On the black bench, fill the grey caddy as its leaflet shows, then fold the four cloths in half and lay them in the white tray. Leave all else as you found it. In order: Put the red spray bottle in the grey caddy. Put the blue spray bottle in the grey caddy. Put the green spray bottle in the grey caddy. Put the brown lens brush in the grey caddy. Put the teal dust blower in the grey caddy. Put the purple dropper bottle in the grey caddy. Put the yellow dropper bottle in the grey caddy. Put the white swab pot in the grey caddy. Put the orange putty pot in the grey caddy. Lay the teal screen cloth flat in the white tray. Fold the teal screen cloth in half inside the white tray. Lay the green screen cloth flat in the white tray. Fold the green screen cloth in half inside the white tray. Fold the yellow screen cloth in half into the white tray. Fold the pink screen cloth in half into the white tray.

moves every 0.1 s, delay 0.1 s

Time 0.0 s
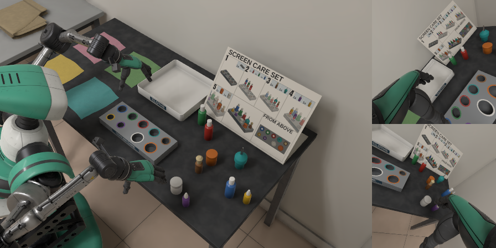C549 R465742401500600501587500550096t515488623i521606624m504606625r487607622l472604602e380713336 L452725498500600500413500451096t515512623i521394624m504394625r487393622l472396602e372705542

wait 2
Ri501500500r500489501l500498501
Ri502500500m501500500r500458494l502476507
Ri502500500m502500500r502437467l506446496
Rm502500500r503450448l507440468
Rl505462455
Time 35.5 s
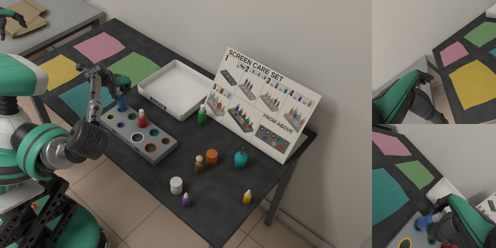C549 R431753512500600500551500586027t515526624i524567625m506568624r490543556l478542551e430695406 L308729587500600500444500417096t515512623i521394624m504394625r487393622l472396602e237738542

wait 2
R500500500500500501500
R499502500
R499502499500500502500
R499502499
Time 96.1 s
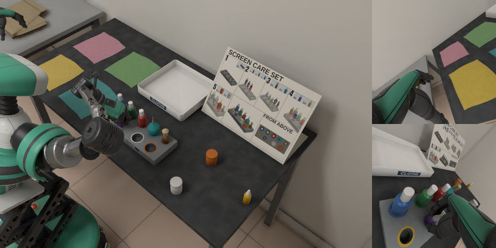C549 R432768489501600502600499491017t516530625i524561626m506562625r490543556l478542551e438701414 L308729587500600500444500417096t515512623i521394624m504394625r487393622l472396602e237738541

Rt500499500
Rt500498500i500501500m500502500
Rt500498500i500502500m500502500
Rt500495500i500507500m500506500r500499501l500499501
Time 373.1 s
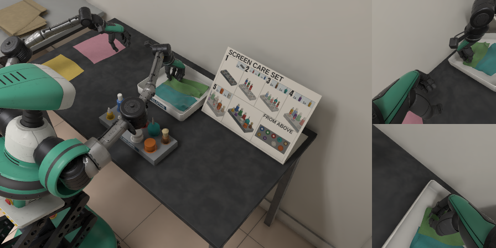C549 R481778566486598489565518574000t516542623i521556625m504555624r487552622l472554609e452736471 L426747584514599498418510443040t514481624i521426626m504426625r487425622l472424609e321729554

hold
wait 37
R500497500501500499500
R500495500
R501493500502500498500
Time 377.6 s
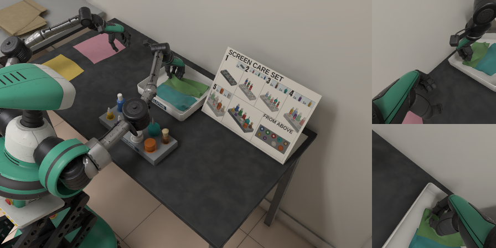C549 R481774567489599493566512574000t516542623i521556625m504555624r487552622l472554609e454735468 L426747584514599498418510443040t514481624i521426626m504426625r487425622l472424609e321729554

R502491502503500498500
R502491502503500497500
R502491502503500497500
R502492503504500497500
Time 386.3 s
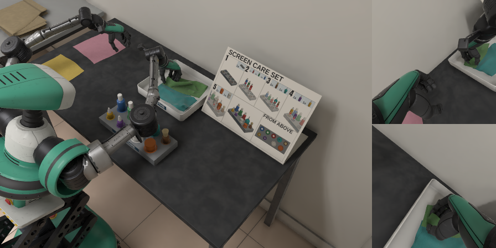C549 R476776562491599494566510574024t515527625i521566626m504566625r487567622l472569609e462735461 L426747584514599498418510443040t514481624i521426626m504426625r487425622l472424609e321729554

R501489498503500498500
R501489498502500498500t500499500m500501500r500501500l500501500
R501489498502500498500
R501489497503500498500
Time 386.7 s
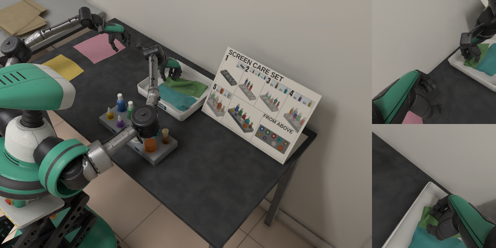C549 R477771562494600499566505575024t515527625i521566626m504566625r487567622l472569609e463734459 L426747584514599498418510443040t514481624i521426626m504426625r487425622l472424609e321729554

R503490496503499498500
R505491494502498498500i500501500
R510493490501495499500
R514494487501493500500
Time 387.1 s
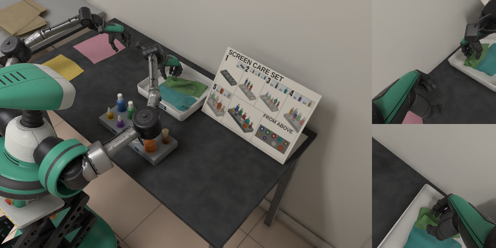C549 R478767560497600502565500576025t515527625i521567626m504567625r487568622l472570609e465733455 L426747584514599498418510443040t514481624i521426626m504426625r487425622l472424609e321729554

R517496484500492500500e511499482
R517496484500492500500t500499500m500501500
R517495484501492500500
R517496484501492500500
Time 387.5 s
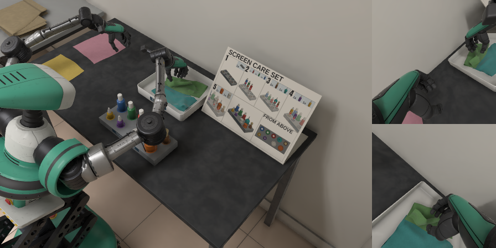C549 R485765554498600503557499582026t515526625i521567626m504567625r487568622l472570609e470732448 L426746584514599498418511443040t514481624i521426626m504426625r487425622l472424609e320729554

R518496484500491500500
R517496484500491500500i500501500r500501500l500501500
R517496484501492500500
R517496484501492500500
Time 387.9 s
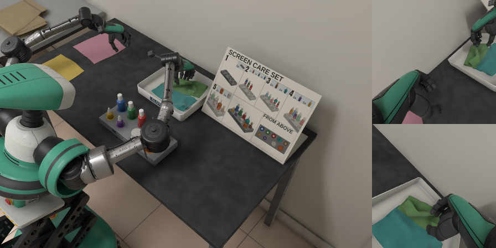C549 R493763548498600503546498589027t515526625i521568626m504568626r487568622l472570609e474734441 L426747584514599498418510443040t514481624i521426626m504426625r487425622l472424609e320729554

R514497487501494500500
R510498490500496500500
R505498495500497500500
hold
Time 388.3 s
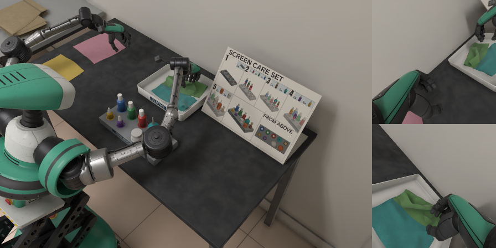C549 R498762543498600505538497592027t515526625i521568626m504568626r487569622l472571609e476736437 L426746584514599498418510443040t514481624i521426626m504426625r487425622l472424609e320729554

hold
hold
L506501497t501500500r500501500
L512503495499501500500t501499500i500501500r500502500l500501500
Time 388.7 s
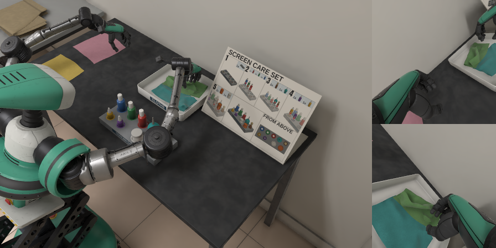C549 R499762542498600505536497593027t515526625i521568626m504568626r487569622l472571609e476736436 L426747584514599498418510443040t514481624i521426626m504426625r487425622l472424609e320729554

L520505492t501495500i500503500m500501500
L525505490499501499500t500498500i500502500m500502500r500502500
L528506489499501499500t500497500i500502500l500502500
L528506489498501499500t499500500m500502500r500502500
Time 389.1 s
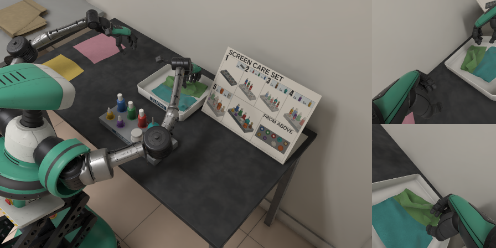C549 R499762542498600505536497593027t515526625i521568626m504568626r487569622l472571609e476736436 L435749580515599496417510444035t515478624i521428626m504427625r487427622l472424609e327729554

L528506489t500497500i500503500m500501500l500502500e521498495
L527506489499501499500t500496499i500503499r500502500l500502500e521498495
R500501500e500498500 L527506489499501498500t500499500i500501500m500501500e522500495
R501503501500500501500 L528507489499501498500i500501500m500503500r500502500l500502500
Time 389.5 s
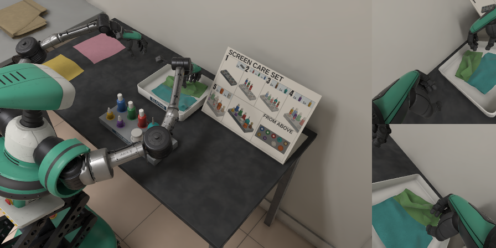C549 R499762542498600505536497593027t515526625i521568626m504568626r487569622l472571609e476736437 L447752576515599493417509446030t515474624i521431625m504428625r487429622l472427609e337729552

R503503503501500501500 L528505489499501499500t500498500i500501500m500501500
R503506504501500501500 L527507489498501499500t500499500m500502500r500502500l500502500
R503506505501500501500 L528507489t500498500i500501500m500501500
R503506505501500501500 L528507489499501499500t500497500i500502500r500502500l501502500
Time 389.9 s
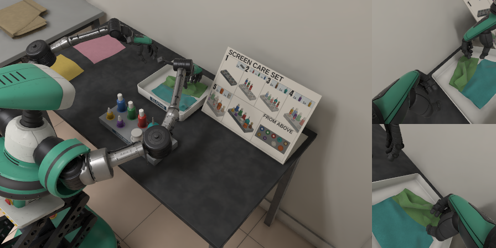C549 R500764543496600505537496593027t515526625i521568626m504568626r487569622l472571609e475736437 L459755571517598491416509447028t515474624i521432625m504431625r487432622l472429609e348730549

R503506504501500501500 L527506489499501499500t499500500i500499500
R503506504501500501500i500499500r500499500l501500500 L526507490499501498500t500497500i500502500m500502500
R503506505501500501500 L523509492t500501500i500501500l500501500
R503506505501500501500 L518511494t500497500m500501500
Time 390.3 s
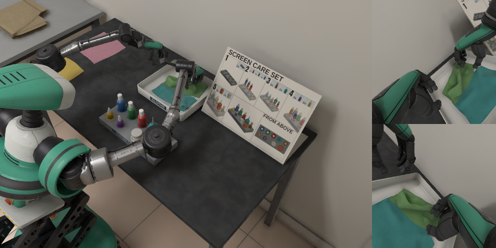C549 R502767546494600507537496593027t515526625i521568626m504568626r487568622l472571609e475738439 L471758567518598489415510448024t515472624i521433625m504432625r487433622l473431609e359732543

R503506504501500501500 L513512496500500500500t500501500m500501500
R502507503501500501500 L511513497
R502506502501500501500 L510514498
R502505502 L509514498
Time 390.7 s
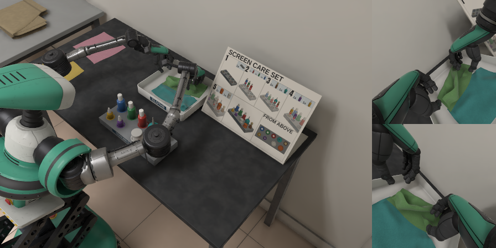C549 R503770547493599508537495593027t515526625i521567626m504568626r487568622l473571609e474739441 L476763565518598488415510448024t515472624i521434625m504434625r487433622l473431609e365734539

R501504501 L507514498e505504496
R500505501 L506514499e504503497
R500505500 L504511499
R500506500 L503509499
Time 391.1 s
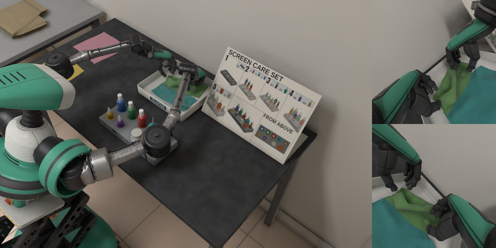C549 R503772548492599508537495593027t515526625i521567626m504568626r487568622l473571609e474740441 L480769565518598489415510448024t515473624i521434625m504434625r487433622l473431609e368736537

R500505500 L501507500
R499505499 L500506500
R499504499 L500506500
R500504500 L500507500
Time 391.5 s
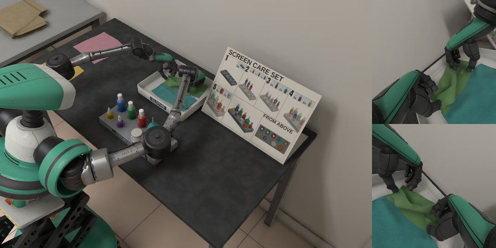C549 R503775548492599508537495593027t515526625i521567626m504568626r487568622l473571609e475742441 L480772565518598489415510448024t515473624i521434625m504434625r487433622l473431609e368738537

R500505500 L499508500
R500505500 L499507500
R500504500 L500505500
R500503500 L500503500
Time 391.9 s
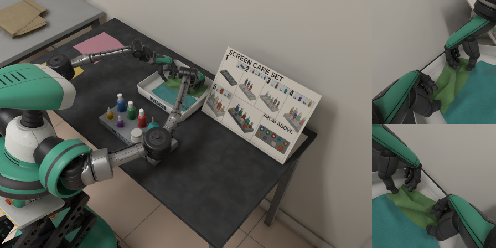C549 R503777548492599508537495593027t515526625i521567626m504568626r487568622l473571609e475743441 L480776565518598489415510448024t515472624i521434625m504434625r487433622l473431609e368740538

L500502499
hold
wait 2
R500499500t500503499i500496499m500499499r500495500l500495500 L500498500
R500499501t500506499i500495499r500493500l500492500 L500496500i500499500r500502500l500501500
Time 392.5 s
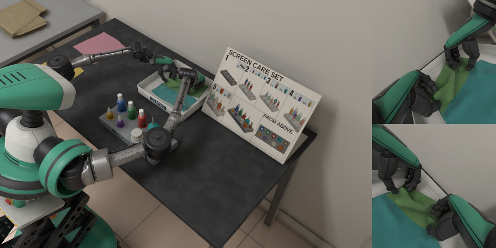C549 R503778548492599508537495593027t515526625i521567626m504568626r487568622l473571609e475743441 L480777564518598489415510448024t515472624i521434625m504434625r487433622l473431609e368740538

R500500501m500499500 L500496500t500496500i500502500m500501500r500506500l500505500
R500501501m500499500 L499497500
R500501501t500499500i500501500r500502500l500502500 L499498499l500504500
R500500501t500501500i500499500m500496500r500501500l500502500 Lt500497500i500502500m500502500r500502500l500503500
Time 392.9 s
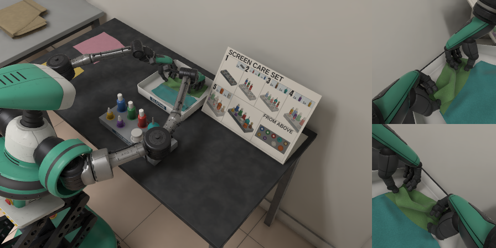C549 R503778548492599508537495593019t515531624i521563625m504567625r487561622l473563609e475743441 L480776565518598489415510448021t515471624i521434625m504434625r487437622l472434609e368740538

R500499501l500501500 L500499500r500502500l500503500
R501499502t500503500i500497500m500496500r500498500l500498500 Lt500498499i500502500m500502500r500502500
Rt500501500i499500500m500501500r500496500l500496500 Lt500498499i500502500m500502500r500502500l500502500
R500499501t500503500i500499500m501500500r500496500l500496500 Lm500502500r500502500l500502500
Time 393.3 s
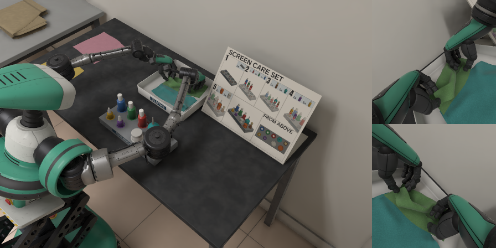C549 R504778549492599508537495593015t515532624i521561625m504563625r487562622l473564609e474743442 L480775565518598489415510448015t515467624i521437625m504436625r487441622l472439609e368740538

R500499501i500499500r500497500l500497500 Lt500499500
R500499502m500499500 Lt500499500i500501500
Rt500502500i500498500m499499500r500498500l500498500 Lm500501500
R501500501m499498500 Lt500499500i500501500r500501500l500501500
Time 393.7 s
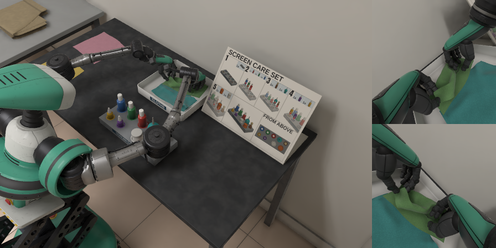C549 R504778550492599508537495593012t515535624i521560625m505563625r487558622l473560609e474743443 L480775565518598489415510448012t515465623i521439625m504438625r487442622l472441609e368740538

R501500501 Lt500499500m500501500
R500499502t500502500i500498500m500498500r500498500l500498500 Li500501500
R500499502 Lt500499500m500501500r500501500
Rm500499500 Lt500499500i500501500l500501500
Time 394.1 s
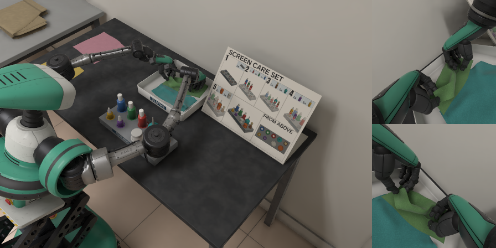C549 R504778550492599508537495593008t515537624i521558625m504561625r487556622l472558609e473743444 L480775565518598489415510448010t515464623i521440625m504439625r487443622l472442609e368740538

Rt500502499i500498499m500498500r500498500l500498500 Lm500501500r500501500
R500499500 Lt500499500i500501500m500501500r500501500
Ri500499500 Lt500499500l500501500
Li500501500m500501500r500501500
Lt500499500
Lt500499500i500501500m500501500r500501500
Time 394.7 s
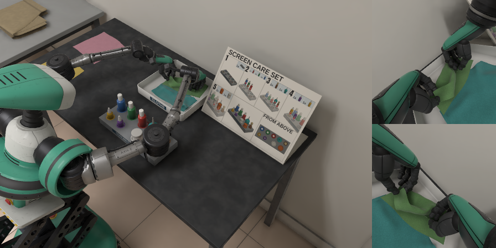C549 R504778551492599508537495593003t515539623i521556625m504558625r487553622l472555609e473743445 L480775565518598489415510448006t516462623i521442625m504441625r487445622l472443609e368740538

Ll500501500
Lt500499500i500501500m500501500r500501500
Rt500502500i500499500m500499500 Lt500497499i500502499m500502499
Rt500505499i500497499 Lt500494498i500504498m500503499r500501500l501501500
R500500500t500506498m500498499 Lt500494498
Ri500497499r500499500l500499500 Lt500495499
Rt501504499
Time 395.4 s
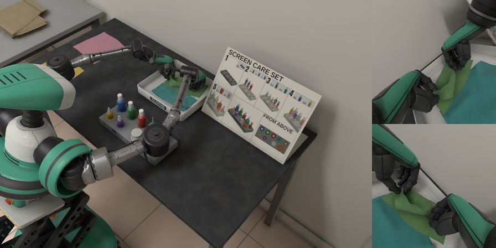C549 R504778551492599508537495593000t515543622i521555625m504557624r487553622l472555609e473743445 L480775565518598489415510448000t516458622i521444624m504444624r487447622l473445609e368740538

Rm500499500
Li500503500r500501500
Ri499496499 Ll500501500
Rt501504499m500499500r500499500l500499500 Li500504499m500501500
Lt500496499i500504499r500501500
Ll500501500
Ri500495499m500499500 Li500504499m500501500
Rr500499500 Lt501495498r500501500
Rt501505498i500495498l500499500 Li500505498m500501500l500501500
R500498500i500495498m500499500 L500497499
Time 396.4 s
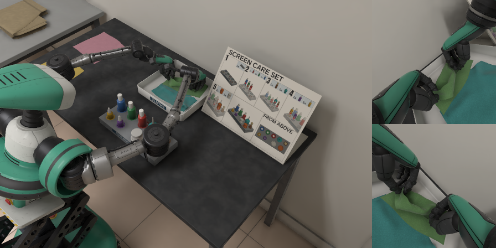C549 R504778551492599508537495593000t515543623i521555625m504555624r487551622l472553609e473743445 L480775565518598489415510448000t515457623i521444625m504446624r487448622l473446609e368740538

R500496500 L500495499
R499493499 L500493500
R499491499 L499492500i499505499
R500490499e499493500 L499491499
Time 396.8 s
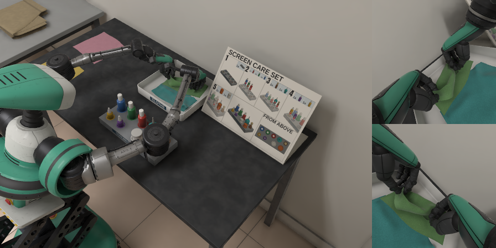C549 R505777551492599508537495593000t515545622i521553625m504554624r487551622l472552609e473743445 L480774564518598489415510448000t516457623i522444625m504447624r487449622l473447609e368739537

R500490500t500495503i500499501m500499501r500497500l500497500e498493499 L500490500
R500490500t500498502i500496500m500496501r500496500 L500490500
R499493500i500496500r500501499l501501500 L499492500
R499495500t501503499i500496498m500499499
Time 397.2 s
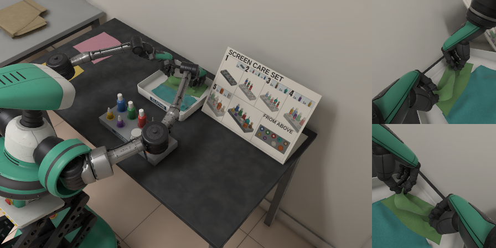C549 R504773551492599508537495593000t514541624i521553626m504553625r487548622l472550609e472740445 L480770565518598489415510448000t515457623i521444625m504447624r487449622l473447609e369737537

Rt501508498i499494498m500498499r500503500 L500498500
Rt501505499i499496499m500499500l500501500
Rm500499500 L500499499
Rt501503499
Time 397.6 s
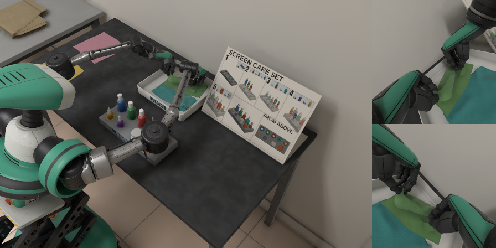C549 R504772551492599508537495593000t514543624i521552626m504551625r487551621l473553609e472740446 L480769565518598489415510448000t515457623i521444625m504447624r487449622l473447609e369737536

Ri500497499
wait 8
Rt501503499i500499499
hold
hold
hold
hold
hold
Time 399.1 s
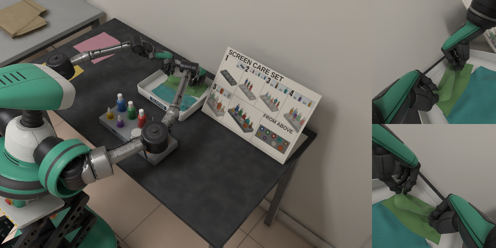C549 R504772551492599508537495593000t514541625i521549625m504551625r487551622l473553609e472740446 L480769565518598489415510448000t515457623i521444625m504447624r487449622l473447609e369737537

Ri500501500
hold
hold
hold
Rt501503499
Ri501501500
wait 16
Ri500502500
hold
hold
hold
hold
hold
hold
hold
hold
hold
hold
hold
hold
hold
hold
R500498498i501503501 L500497501501500500500
R499496496501501500500t500501499i501503500r500501500l500501500 L501495502502499500500t501494498i500505498m500501500
R499493494502502500500t500497499i501507501m500504500r500504500l500505500 L502493503503499499500
R500491493502503499500t500497500i500505500m500503500r500503500l500503500 L503491504503499499500
R500491493502503499500t500492500i500506499m500508500r500507500l500506500 L503490506503498499500t501494498r500501500
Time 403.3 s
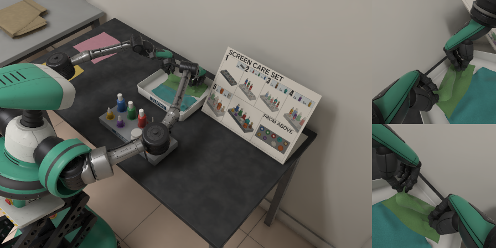C549 R504771550492599509538494593000t514541624i522550626m504551625r487551622l473553609e474740443 L480768565519598491416511447000t515457623i521445625m504447624r487449622l473447609e369736536

R499492492502503500500t501497500i500507500m500503500r500503500l500502500 L502490505504498499500
R499493492502502500500t501494500i500512500m500507500r500507500l500507500 L502490505504498499500i499506498
R499493492502502500500t501498500i500506500m500503500r500503500l500503500 L502489504504499499500t501494498
R499495491502503501500t500495500i499506499m500505500r500506500l500506500 L501488504503499499500
